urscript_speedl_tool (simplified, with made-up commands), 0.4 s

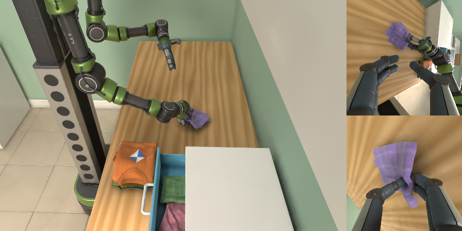R 69 941 999, 32 88 35, -58 48 -66, 0, tips 0 -4 141, 12 8 145, -12 9 145. L -17 743 1194, 27 73 -63, -10 -63 -77, 22, tips 0 20 146, 12 -19 147, -12 -19 146. Base. Camera 1765, -1 67 74, 100 1 0

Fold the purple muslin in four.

right: speedl(in_tool([0.000, 0.079, -0.027, 0.00, 0.00, 0.00]), a=5)
right: rq_move(255)
right: set_thumb([0.000, 0.000, 0.000])
right: set_index([0.000, 0.000, 0.000])
right: set_middle([0.000, 0.000, 0.000])
left: speedl(in_tool([0.000, 0.000, 0.000, 0.00, 0.00, 0.00]), a=5)
left: rq_move(209)
left: set_thumb([0.000, 0.000, 0.000])
left: set_index([0.000, 0.000, 0.000])
left: set_middle([0.000, 0.000, 0.000])
set_base([0.000, 0.000, 0.000])
